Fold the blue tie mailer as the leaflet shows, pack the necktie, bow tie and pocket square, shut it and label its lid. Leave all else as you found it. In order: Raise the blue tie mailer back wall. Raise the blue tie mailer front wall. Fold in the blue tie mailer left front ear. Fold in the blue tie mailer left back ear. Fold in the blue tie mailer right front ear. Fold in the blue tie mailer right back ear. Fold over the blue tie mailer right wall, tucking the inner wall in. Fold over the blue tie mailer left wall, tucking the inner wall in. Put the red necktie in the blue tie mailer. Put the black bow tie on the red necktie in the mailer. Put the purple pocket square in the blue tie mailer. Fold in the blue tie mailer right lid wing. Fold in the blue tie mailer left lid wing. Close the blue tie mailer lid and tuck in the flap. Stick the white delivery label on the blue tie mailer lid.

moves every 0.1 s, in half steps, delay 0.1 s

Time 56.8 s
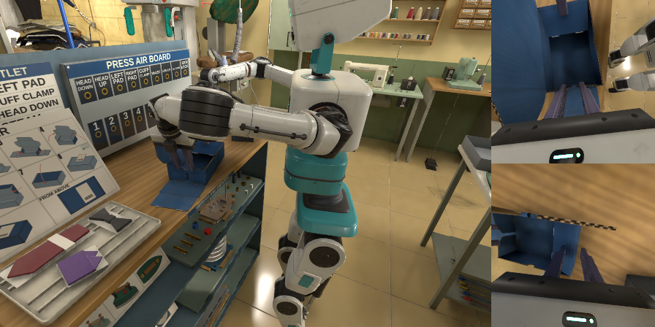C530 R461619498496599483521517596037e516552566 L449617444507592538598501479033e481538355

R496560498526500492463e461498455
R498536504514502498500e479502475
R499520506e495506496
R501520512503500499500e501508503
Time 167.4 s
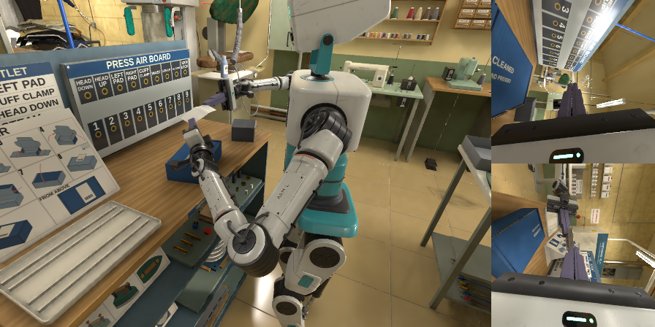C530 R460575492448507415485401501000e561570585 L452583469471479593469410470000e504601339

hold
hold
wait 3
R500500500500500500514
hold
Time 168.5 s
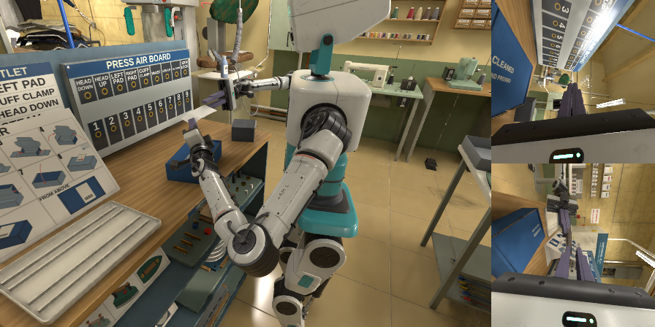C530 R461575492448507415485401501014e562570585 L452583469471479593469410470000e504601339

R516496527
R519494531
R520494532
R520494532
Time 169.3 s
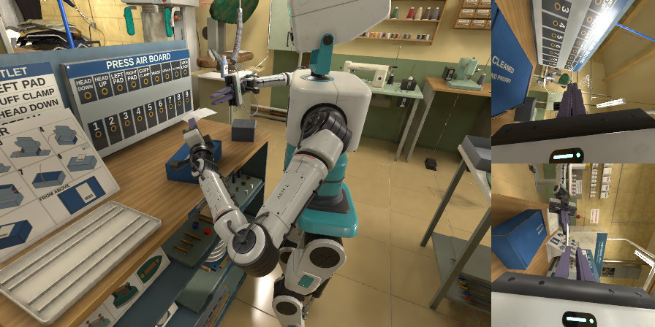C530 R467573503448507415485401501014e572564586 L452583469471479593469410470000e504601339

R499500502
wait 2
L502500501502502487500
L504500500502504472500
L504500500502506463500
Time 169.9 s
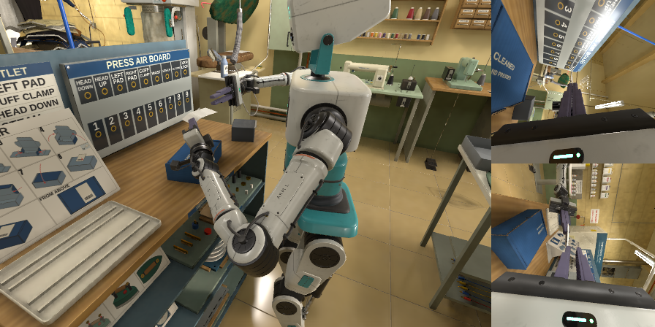C530 R467573503448507415485401501014e572564586 L452582469471480594463412470000e504600339

R498502499502498501500 L506500501504506460500
R493510497512488512500 L505500503504506455500
R487516494522478524500 L506500501502506448500
R485520495527474528500 L506500501505506443500
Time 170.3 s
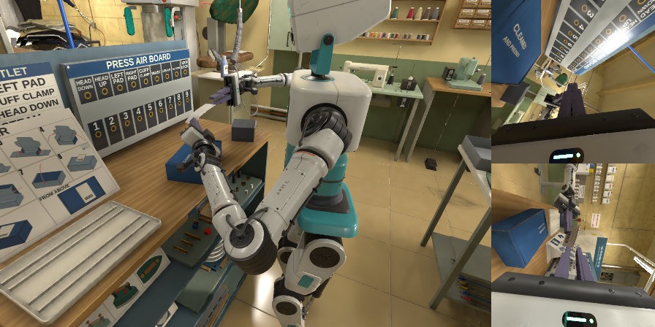C530 R465575502455510411495400492014e567567586 L454582470470489595431434470000e502594336

R485522495529474527497 L508500502504504440500
R485520495529474527500 L510500502506502436500
R483520494528474529500 L510500502505500434500e501504503
R483520494528474529500 L510502502506500432500
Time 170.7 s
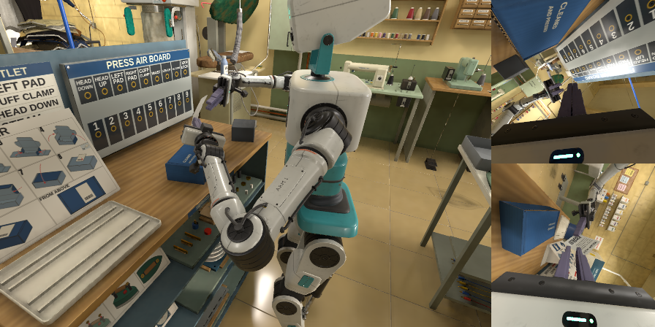C530 R462580501471522407520406472013e553572584 L455583470468501595408477469000e501592335

R485520495528474529495 L512502503507498430500
R485520495529474527500 L510506502507494430500
R483520494529476527500 L511510501507492430500
R483520494528476529500 L509514500507490428500
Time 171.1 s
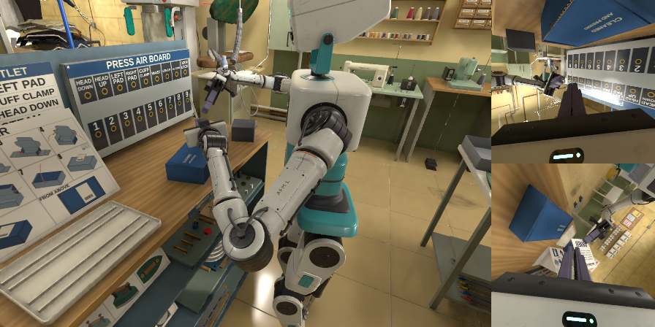C530 R458584500483537409547421459006e541573580 L458584470469513594411530466000e502597338

R485520495528474529494 L510516502507488430500
R485520495528474529500 L510518502511488434500
R483518494528474529500 L508518502517486437500
R483518494529474527500 L508520502518486440500
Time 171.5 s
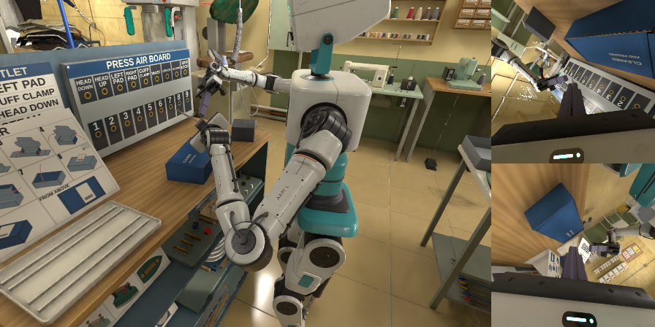C530 R454589499491553416571444457000e531571575 L460588471468520593442573464000e503604343

R485520495527474526500 L508520502518488442500
R484522497527474528500 L508518502519488447500
R485520495528474529500 L508516502517488450500
R486520493528474529500 L507514503514490456500
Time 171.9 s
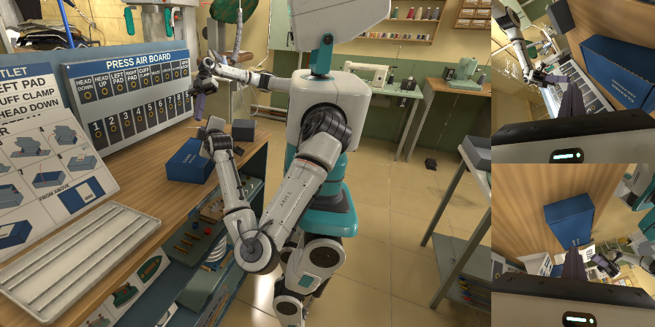C530 R451593498494569427589470464000e523568571 L462592471469521593480594472000e508612346

R488520492528474529500 L505514503514492462500
R489520490527476528500 L504510500511492468500
R492518489526478525500e488482492 L503504499508494473500
R494510493516486517500 L502502501505496485500
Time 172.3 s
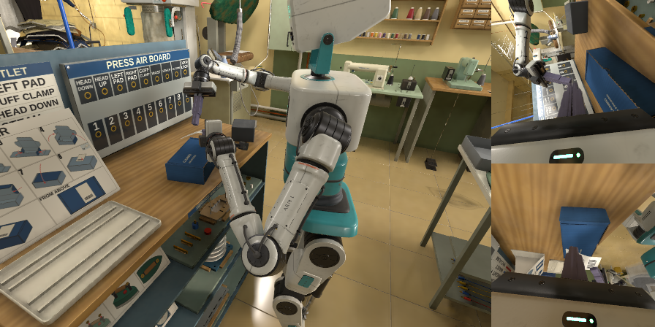C530 R448598496490581442598497479000e519565568 L463594471469521593507598480000e512616349

R499504497
L502500501500500500500
R500502500500500500500
hold
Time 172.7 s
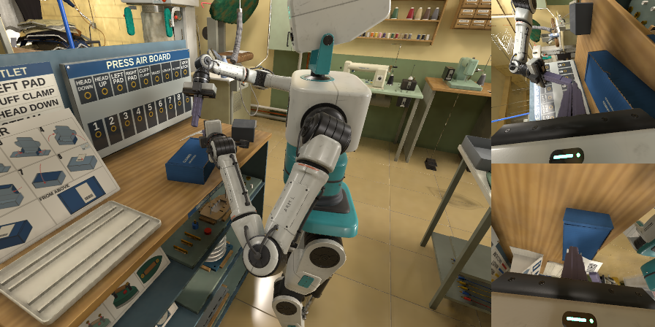C530 R448598495489582443598500481000e519565568 L463594471468521593509598481000e512617349

R501500498
L500504500
L499522502500502496500
R497500496 L497540501500504491500
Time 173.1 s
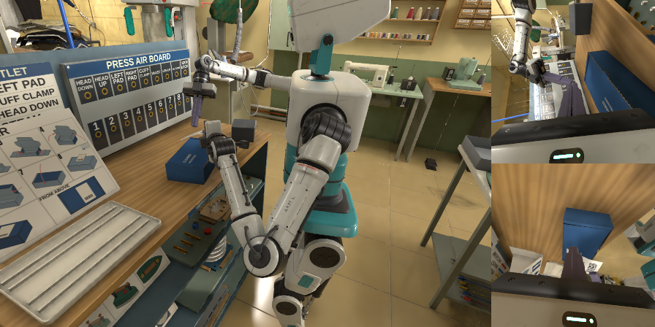C530 R448598495489582443598500481000e519565568 L463596472469521593510598481000e513617349

R492504474 L497546501498506490500
R485508448 L499546502497506492500
R482514440 L502542501497504492500
R483522443 L503538499499502493500
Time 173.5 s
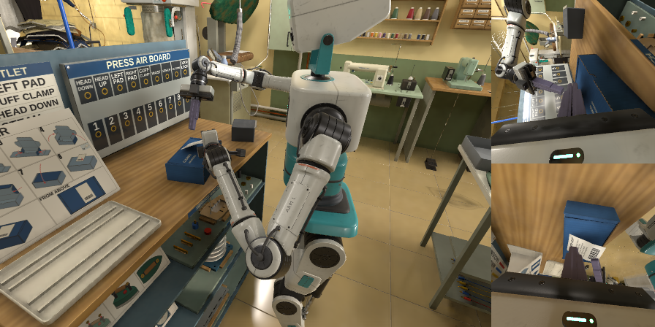C530 R446600487490582443598500481000e515565565 L463605472474524594515597479000e514617347

R486534449 L504532500
R488542461 L504524500499500497500
R491542476 L503514499
R496540489 L500506500
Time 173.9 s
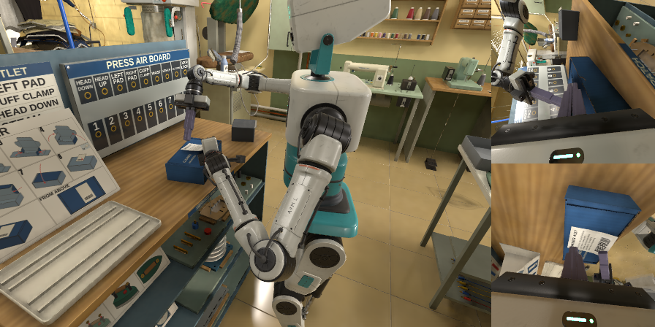C530 R443607477490582444598499481000e510568559 L464611472475525594519596479000e516617347

R501534498
R500526500
R499512502
hold
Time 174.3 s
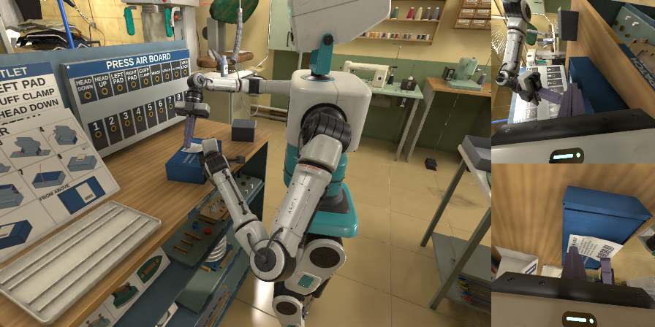C530 R443613476489582443598500481000e510571558 L464612472475525594518596479000e516617347

hold
L499496497
L498494499500500500512
hold
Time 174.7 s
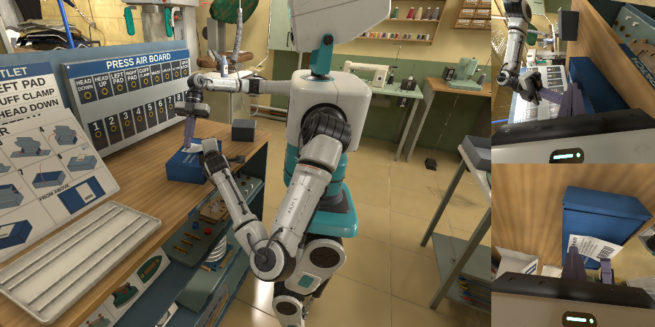C530 R443613476489581443598500481000e510571559 L463611472476525594518596479000e516617347

hold
L501500498
L502500496
L506500487498508499500
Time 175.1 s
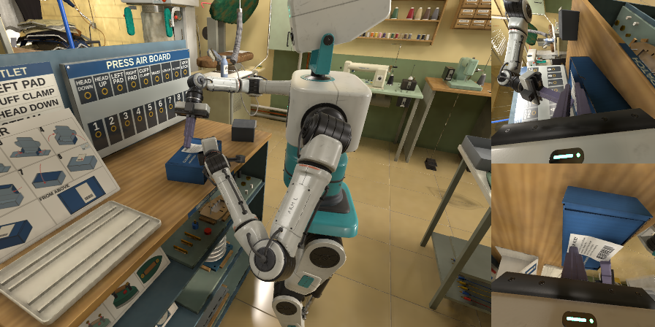C530 R443613476489581443598500481000e510571559 L463611472475525594518596479012e516617346

L512500475498516499500
L512502470500518500500
L511500468500520500500
L509490453500526500500
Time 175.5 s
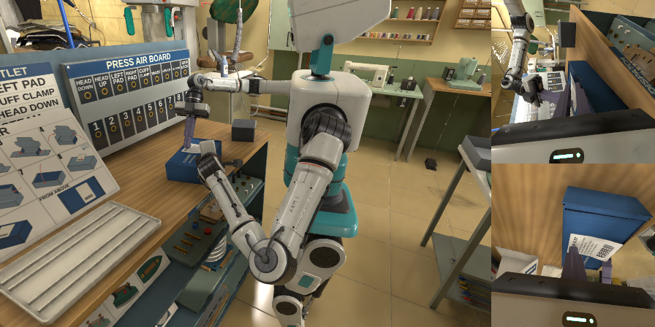C530 R443613476489581443598500481000e510571559 L466611465488526596516596476012e515611340

L508480437500532500500
L506474432500536500500
L506476436500534500500
L504484460503522499500
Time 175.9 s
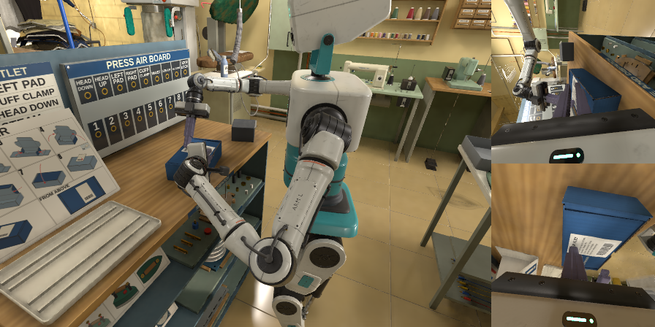C530 R443613476489581443598500481000e510571559 L468606451512526596509596473012e513606336

hold
hold
hold
hold
hold
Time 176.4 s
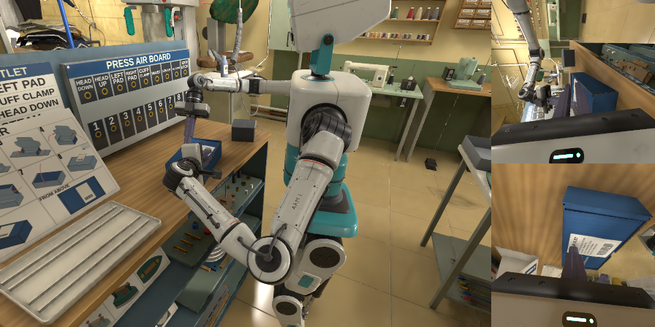C530 R443613476489581443598500481000e510571559 L468605449515525596508596473012e513606337

R499494502 L496486476498500499516
R506482501 L489472453500500500532
R537484493 L489466444
R563498488 L491466445500500500538e508466473
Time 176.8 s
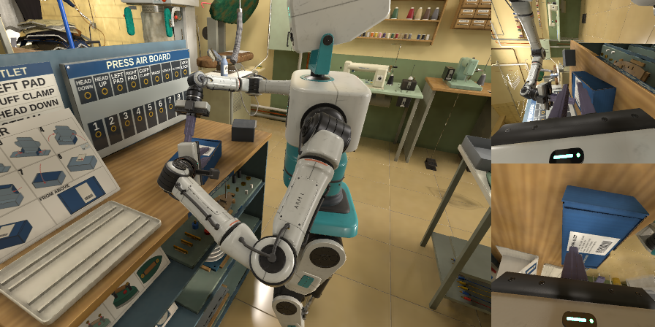C530 R444611476489582443598500481000e510570559 L467601442515525596508596473033e514603334

R548512492500498500500 L490466447
R517520497 L490468451
R501518498 L494484471500502500500
L498496490
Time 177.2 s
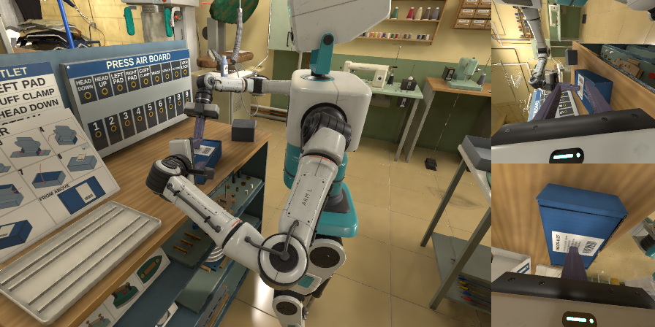C530 R453614475489582443598500482000e514572563 L465594431515526596508596473060e516597328

R500494500
R505482498
R535484492
R563498488
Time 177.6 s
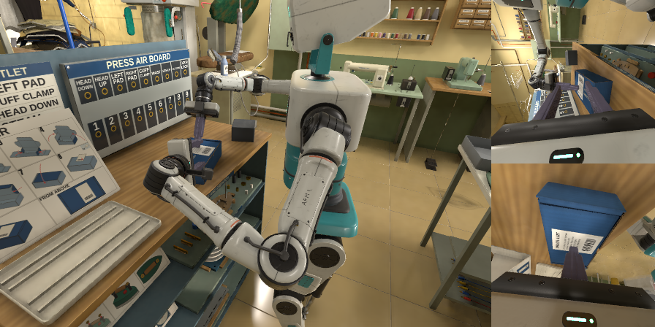C530 R454611474490582443598500482000e514571563 L465594431516526595508596473060e516596328

R548514492
R517520497
R500516500
hold
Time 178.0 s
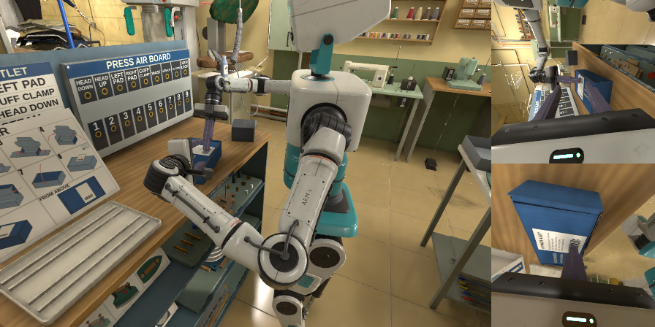C530 R462614473490582443598500482000e518572567 L465594431516526595508596473060e516596328

R499484502
R500460504501500498529
R507428528
R514412555500500500540
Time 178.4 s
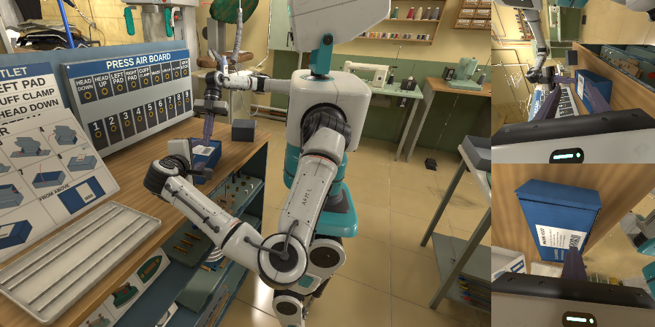C530 R462608474490582443598499482000e518570567 L465594431516526595508596473060e516596328

R522426584500500500540
R529450602500500500540e568476548
R529468607500500500540
R527480597500500500520
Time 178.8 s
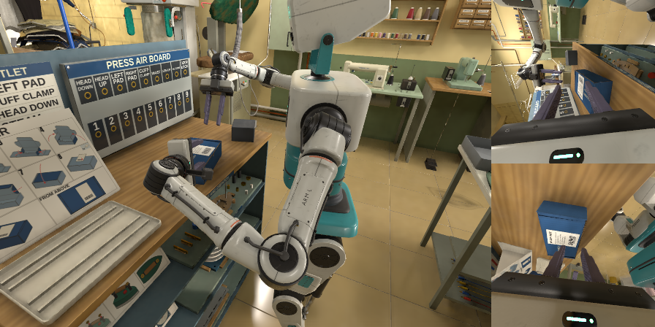C530 R467593494489582443598500481050e528564575 L465594431516525595508596473060e516596328

R518490564
R508496530501498498500
L498500499
hold
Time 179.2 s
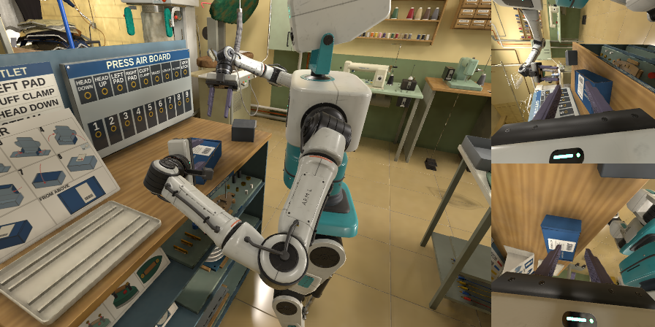C530 R471591506490582443598500482060e538563580 L465594431516526595508596473060e516596328

R500502500
hold
hold
R500500500
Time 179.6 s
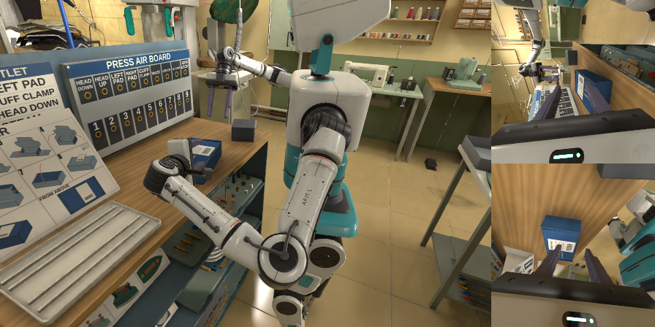C530 R471591506490582444598500482060e538563580 L465594431516526595508596473060e516596328

hold
hold
hold
hold
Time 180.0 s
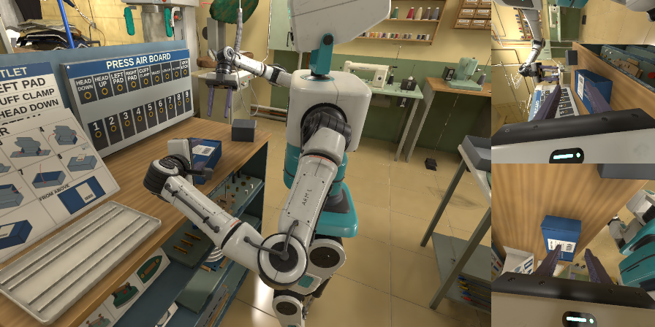C530 R471591506490582444598500482060e538563580 L465594431516526595508596473060e516596328

done
